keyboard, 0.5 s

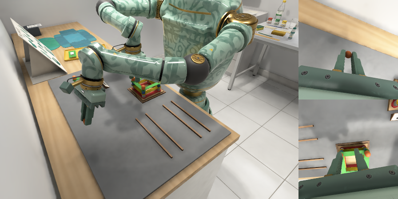R -75 424 682, -3 100 -3, -67 0 74, 32. L -219 421 422, -28 93 -25, -68 -1 73, 17. Base. Camera 550, -1 63 78, 100 2 0

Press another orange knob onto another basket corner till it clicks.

R> a112 r6 w36 k3 j4 L> d50 w58 q21 x9
